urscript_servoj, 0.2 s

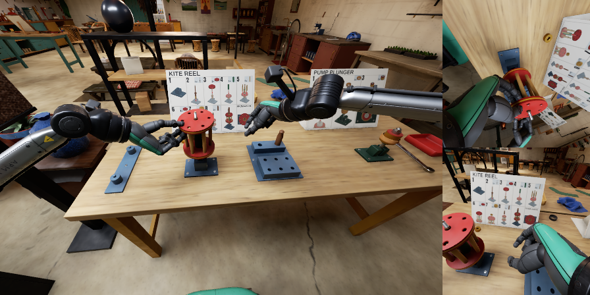R joints 126 64 -114 121 68 -44 90, 544 -129 976, 10 52 -85, 98 -17 0, 12, tips 16 28 125, 16 66 125, 6 43 74, -10 41 66, -21 40 60. L joints 53 57 -38 121 -95 56 -10, 533 76 998, 52 -86 3, 3 5 100, 5, tips 14 -37 124, 23 -57 125, 6 -59 125, -10 -43 56, -22 -42 51. Torso joints 196. Base. Head -5 32. Camera 169 -8 1248, 73 -7 -68, -9 -100 2
servoj([2.2055, 1.1206, -1.9960, 2.1109, 1.1896, -0.7679, 1.5623]) # right
rq_move(224) # right
set_thumb([0.016, 0.028, 0.125]) # right
set_index([0.016, 0.066, 0.125]) # right
set_middle([0.006, 0.043, 0.074]) # right
set_ring([-0.010, 0.041, 0.066]) # right
set_little([-0.021, 0.040, 0.060]) # right
servoj([0.9206, 0.9991, -0.6568, 2.1034, -1.6535, 0.9771, -0.1782]) # left
rq_move(241) # left
set_thumb([0.014, -0.037, 0.124]) # left
set_index([0.023, -0.057, 0.125]) # left
set_middle([0.006, -0.059, 0.125]) # left
set_ring([-0.010, -0.043, 0.056]) # left
set_little([-0.022, -0.042, 0.051]) # left
set_torso([0.196])
set_base([0.000, 0.000, 0.0000])
set_head([-0.0869, 0.5602])

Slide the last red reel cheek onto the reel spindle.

rq_move(225) # right
set_index([0.015, 0.065, 0.125]) # right
set_little([-0.021, 0.040, 0.059]) # right
servoj([0.9294, 0.9967, -0.6558, 2.1020, -1.6505, 0.9873, -0.1736]) # left
rq_move(255) # left
set_thumb([0.017, -0.053, 0.118]) # left
set_index([0.022, -0.048, 0.122]) # left
set_middle([0.006, -0.052, 0.122]) # left
set_ring([-0.010, -0.042, 0.056]) # left
set_base([0.000, 0.000, -0.0002])
set_head([-0.0842, 0.5581])
